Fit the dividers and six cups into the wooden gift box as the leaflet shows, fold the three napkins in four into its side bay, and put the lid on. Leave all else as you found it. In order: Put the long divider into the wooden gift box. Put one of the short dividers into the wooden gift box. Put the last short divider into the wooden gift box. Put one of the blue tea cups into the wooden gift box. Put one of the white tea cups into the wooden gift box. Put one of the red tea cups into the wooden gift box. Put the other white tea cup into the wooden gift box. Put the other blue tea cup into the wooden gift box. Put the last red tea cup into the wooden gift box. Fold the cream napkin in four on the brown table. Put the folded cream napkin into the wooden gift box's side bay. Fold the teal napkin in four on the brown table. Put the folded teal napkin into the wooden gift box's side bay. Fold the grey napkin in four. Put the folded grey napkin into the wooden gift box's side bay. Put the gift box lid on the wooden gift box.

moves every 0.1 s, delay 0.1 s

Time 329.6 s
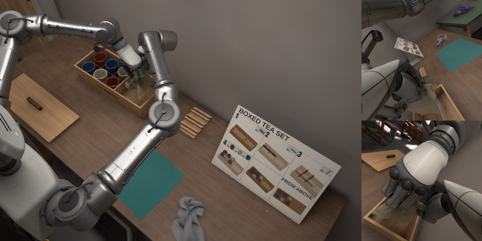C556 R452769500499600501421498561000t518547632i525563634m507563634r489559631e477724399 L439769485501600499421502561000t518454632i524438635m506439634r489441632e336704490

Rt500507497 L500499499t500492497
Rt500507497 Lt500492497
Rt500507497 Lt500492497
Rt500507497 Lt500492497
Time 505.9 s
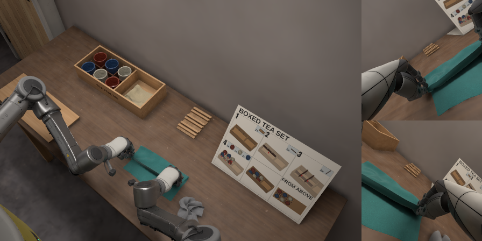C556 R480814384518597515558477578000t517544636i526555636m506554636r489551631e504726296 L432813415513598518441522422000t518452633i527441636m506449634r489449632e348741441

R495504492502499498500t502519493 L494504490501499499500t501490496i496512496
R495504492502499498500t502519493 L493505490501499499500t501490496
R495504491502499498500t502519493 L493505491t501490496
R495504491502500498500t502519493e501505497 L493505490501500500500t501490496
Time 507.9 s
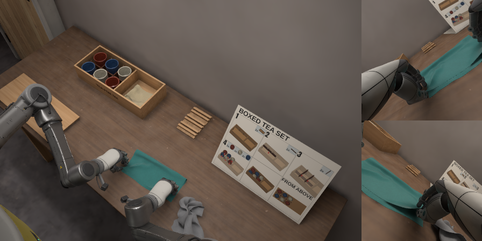C556 R475817375522595522555469577004t517542633i525565634m506560635r489560631e505734291 L426817405514597520442524422010t516463635i525436636m507436635r489436631e350748439

R499498499t498491501i500504501m500508500r500509500 L499498499t499506500i500494500m500494500r500494500
R499498499t498490500i500508500m500510500r500510500 L499498499t499508500i500492500m500491500r500491500
R499498499t498489500i500510500m500511500r500511500 L498498499t498510500i500490500m500490500r500490500
Rt499491500i500508500m500509500r500508500
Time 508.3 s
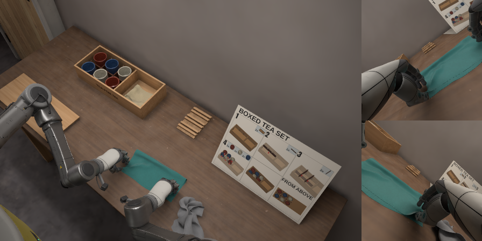C556 R475817375522595522555469577022t515532634i525570635m506570635r489570631e505733291 L426817405514597520442524422025t515470635i525429635m507428635r489428631e350747439

Rr500505500 L499499499
hold
R499499500
Lt500499500i500501500m500501500r500501500
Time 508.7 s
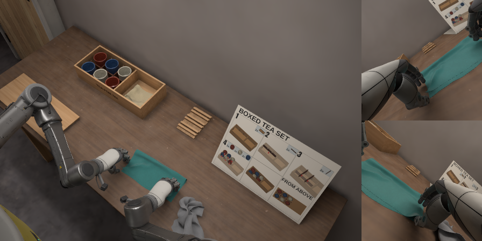C556 R475817375522595522555469577036t514525634i525576635m506577635r489577631e505733291 L426817405514597520442524422036t514475635i525423635m507423635r489423631e350747439

R497498498t500499500i500501500m500501500r500501500 L498497499t500501500i500499500m500499500r500499500
R496496496m500500501 L498494500t500499500i500501500m500501500r500501500
R494494493t500498500i500502500m500502500r500502500e500497500 L497490500t500502500i500498500m500498500r500497500
R491493490t500499500i500501500m501500500r500501500e500495501 L495487500t500499500i500501500m500501500r500501500
R492492492499497500500t500498500i500503500m500502500r500502500e501493497 L496487500500502500500t500503500i500497500m500497500r500497500
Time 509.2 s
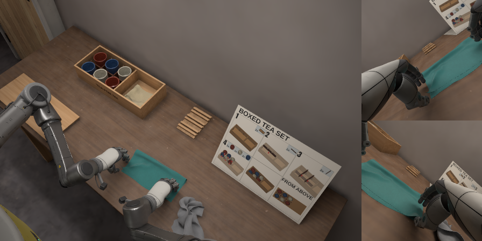C556 R473815372522595522555469577039t514523634i525578635m507578635r489579631e505732290 L425813405514597520442524422037t514476635i525423635m507423635r489422632e349745440

R494491495498493501500t500499500i500501500m500501500r500501500e502489492 L497488500499506501500t500499500i500501500m500501500r500501500
R498490499497490502500t500497500i500503500m500503500r500503500e503483488 L499490500499509501500t500503500i500497500m500497500r500497500
R501490503497487502500t500499500i500499500m500501500r500501500e503479487 L499492500499512502500t500499500i500501500m500501500r500501500
R502490505497486503500t499497500i500503500m500503500r500503500e503477486 L500493500499514502500t500503500i500497500m500497500r500497500
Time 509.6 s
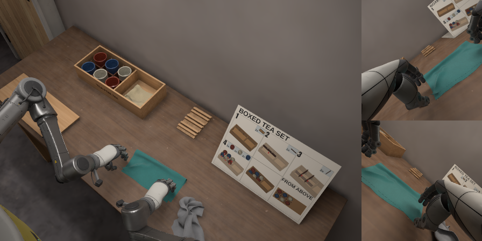C556 R471811372518596521544473586043t514521634i525580635m507580635r489581631e506726286 L425809405514598517432522430039t514477635i525421635m507421635r489421632e345739442

R502490505496486503500t500499500i500501500m499500500r500499500e501479488 L500493500498514502500t500500499i500499500m500499500r500499500
R502490505496485503500t499497500i500504500m500503500r500503500e500480489 L500494500498514502500t500503500i500497500m500497500r500497500
R502490505497485503500t500499500i500499500m501500500r500501500e500480490 L500494500498514502500t500501500i500499500m500499500r500499500
R502490505497486503500t499497500i500503500m500503500r500504500 L500494500498514502500t499503500i500498500m500497500r500498500
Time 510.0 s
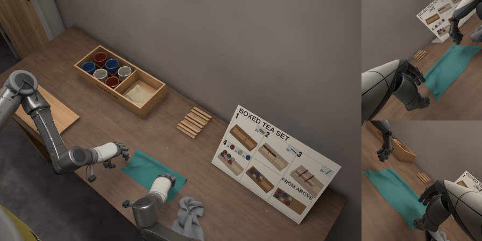C556 R472808374509598519525479595047t513519634i525583635m507583635r489583631e506717281 L425807405514598512418518446043t514479634i525419635m507419636r489419632e339731444

R503490505497486503500t500501500i500499500m499500500r500499500 L500494501498513502500t500501500i500499500m500499500r500499500
R502491506497486503500t500497500i500504500m500503500r500503500 L501494501498513502500t500503500i500497500m500498500r500497500
R502492506497486502500t500501500i500501500m501500500r500499500 L501494500498514502500t500501500i500499500r500499500e490481502
R501493508497485501500t499496500i500504500m500503500r500504500 L501494500498514502500t500503500i500497500m500497500r500497500
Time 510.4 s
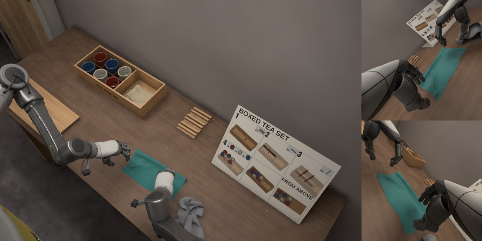C556 R473804377502599515505485599051t513518634i525585635m507584635r489585631e506710279 L426805405512599507408514463048t513481634i525417635m507417636r489416632e334724445

R501495510497485501500t500499500i500499500m500501500r500501500 L502495499498514502500t500501500i500499500m500499500r500499500
R500497511498486500500t499496500i500503500m500503500r500504500 L505496497498514502500t500503500i500497500m500498500r500497500
R500498512499486499500t500500499i500499500m500501500r500501500 L507497496499513502500t500500499i500499500r500499500
R500499513499485499500t500497500i500504500m500503500r500503500 L509498495500513502500t499503500i500497500m500497500r500497500
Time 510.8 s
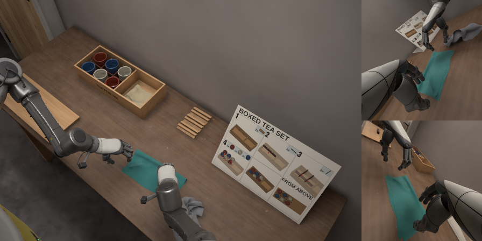C556 R473803381499599512486488598055t513515634i525586635m507587635r489587631e505706284 L428803404510599503402511481052t513483634i525415635m507415636r489414632e333718445

R500499513498485499500t500501500i500501500m500501500r501500500 L510499493500514502500t500501500i500499500m500499500r500499500
R500499513498486499500t499497500i500504500m500503500r500503500 L511499492500514501500t499504500i500497500m500497500r500497500
R499499513498486499500t500499500i500501500m500501500r500501500 L512499493500514501500t500501500i500500499m500499500r500499500
R499499513499485499500t499496500i500503500m500503500r500503500 L512499493500514501500t499503500i500497500m500497500r500497500
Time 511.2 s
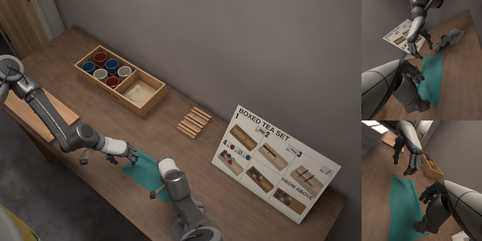C556 R473803387498600509461491592060t512513634i525589635m507589635r489590631e503704292 L433803401508600501400508504057t513486634i525412635m507412636r489412632e338714444

R500500513499485499500t499494500i500505500m500506500r500505500 L511500493500513501500t499506500i500494500m500495500r500494500
R500500513498486499500i500505500m500505500r500505500 L511500493500513501500t499507500i500493501m500494500r500494500
R499499513498486499500 L512499492500514502500
R499499513498486499500 L512499492500514502500i500498500r500498500
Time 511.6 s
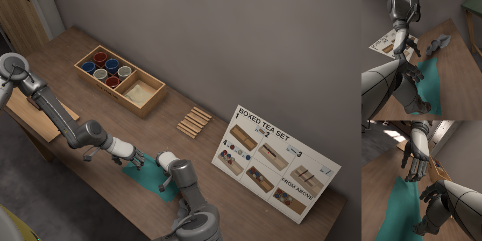C556 R474804392498600506444494582070t512508634i525594636m507594635r489594631e501704302 L438804398506600500403506522069t512492634i525406636m507407636r489406632e346708442

R499500513498486499500 L512500492500514501500m500499500
R499500513498485499500 L511500493500514501500
R499499513499485499500e492512524 L511499493501513501500
R498500513499486499500 L512500492501512501500
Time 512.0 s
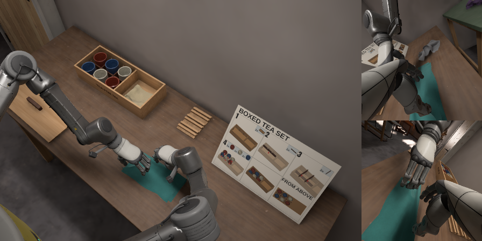C556 R474804398498600503427497568070t512508634i525594635m507594635r489595631e497706312 L443804395504600499410504543071t511493634i525405636m507406636r489405632e357702437

R496502511498487499500 L512502492500511502500
R492504510499491499500 L513504493500508501500
R489506508500496500500 L513506493
R486507506 L512506493
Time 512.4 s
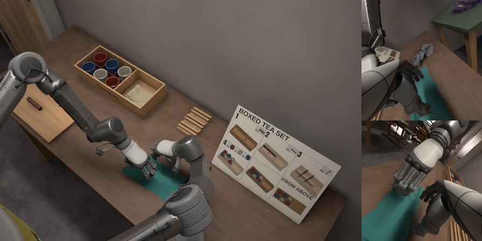C556 R471806404498600501416498555070t512508634i525594635m507594635r489595631e494710319 L450806392502600499417502555071t511493634i525405636m507406636r489405632e367700432

R485506505 L512506493500500500500
R487506504 L510506494
R491504502 L507505496
R494502501 L504502498
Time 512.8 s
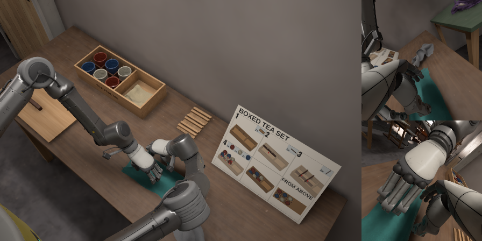C556 R466809406498600501416498555070t512508634i525594635m507594635r489595631e493712322 L454809389501600499417501555071t511493634i525405636m507406636r489405632e372702430

hold
L499499499
hold
hold
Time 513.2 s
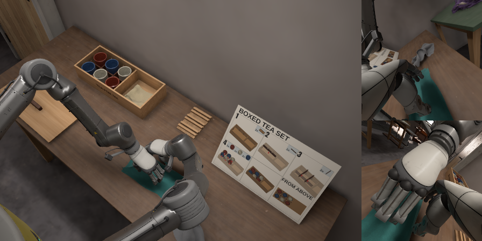C556 R465809406498600501416498555070t512508634i525594635m507594635r489595631e493712322 L455809389501600499417502555071t511493634i525405636m507406636r489405632e372703430

hold
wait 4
R499502499 L499502499
R499506499 L499506499
R499510500 L499510500
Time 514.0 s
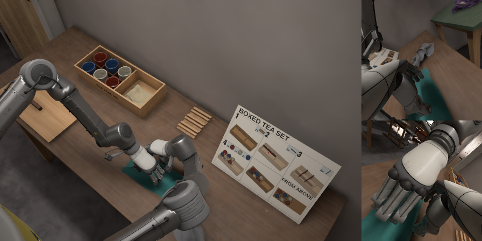C556 R466810406498600501416498555070t512508634i525594635m507594635r489595631e493713322 L455810389501600499417502555071t511493634i525405636m507406636r489405632e372704430

R499513500 L499513500
R499514500 L499514500
R499513499 L499514499
R499510499 L499510499
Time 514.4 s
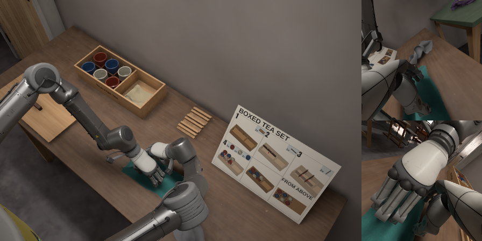C556 R466817406498600501416498555070t512508634i525594635m507594635r489595631e493718323 L455817389501600499417502555071t511493634i525405636m507406636r489405632e373710431

R499507499 L499507499
R499505499 L499505499
R499504499 L499504499
R499503499 L499503500
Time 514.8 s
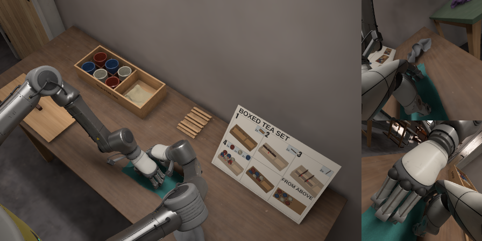C556 R466820406498600501416498555070t512508634i525594635m507594635r489595631e492720324 L455820389501600499417502555071t511493634i525405636m507406636r489405632e373713432

R499502499 L499502500
R499501499 L499502499
R499501499
hold
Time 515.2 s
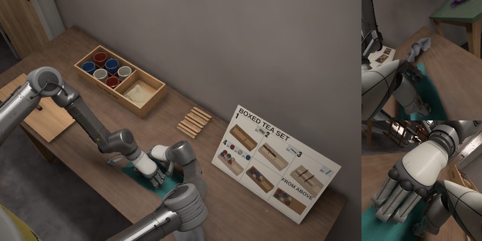C556 R465820406498600501416498555071t512507634i525594635m507594635r489595631e492721324 L455820389502600499417502555072t511493634i525405636m507406635r489405632e373714432

Lt500499500
hold
hold
R499501500500500500500t500503500i500499500m500499500r500497500 Lr500502500
R499501500499500499500t501509500i500496500m500498500r500494500 L499501500501500501500t500493500i500503500m500502500r500506500
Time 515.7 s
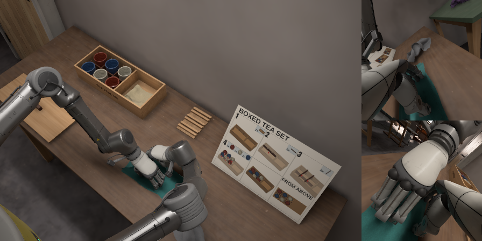C556 R465820406499600501416499555071t512507634i525594635m507594635r489594631e492721324 L455820389502600499417502555072t511493634i525405636m507406635r489405632e373714432

Rt501515500i500493500m500496500 Lt501488500i500506500m500504500
Rt501516499i499492500m500495500r500496500 Lt501485499i499509500m500505499r500504500
Rt501513499i499492500m500493500r500496500 L499501500t500487499i499510500m500507500r500504500
Rt500508499i500493500m500493500r500494500 Lt500490499i500509500m500507500r500506500
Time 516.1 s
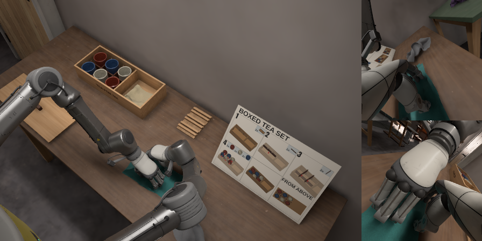C556 R465820406500600500416499555051t514521634i524587636m507590635r489589631e492720325 L455820389501600500417501555054t513481634i525410635m507410635r489411632e373714431

Rt499503500r500494500 Lt499495500r500506500
Rt499498500i500498500m500498500r500497500 Lt499501500i500503500m500502500r500503500
Rt498492501i500502500m500501500r500502500 Lt498507501i500499500m500498500r500498500
Rt498489501i500504500m500503500r500505500 Lt498511501i500497500m500497500r500495500
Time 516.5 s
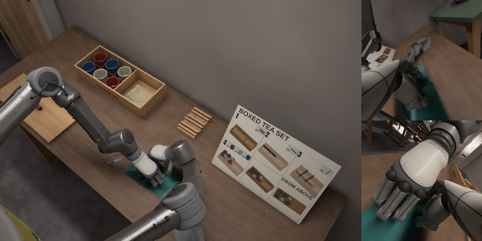C556 R465820406499600500416499555043t514525633i525583636m507585635r489583631e492720325 L455820389501600500417501555044t514476633i525415636m507415635r489417632e373714431

Rt498490501i500504500
Rt498491500i500504500 Lt499507500i500497500
Rt499492500 Lt499505499
Li500497500
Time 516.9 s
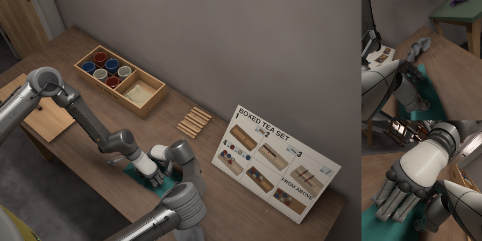C556 R465820406500600500416500555056t513515634i525587635m507587635r489587631e492720325 L455820389501600500417501555056t513485634i525414635m507413635r489412632e374713431

Rt500499500i500499500m500499500r500499500 Lt500499500i500499500m500501500r500501500
Rt501507500i500498500r500496500 Lt501493500i500503500r500505500
Rt501513499i500495500m500497500r500495500 Lt501487500i500506500m500503500r500506500
Rt501517498i500492499m500496499 Lt501484498i500508499m500504499
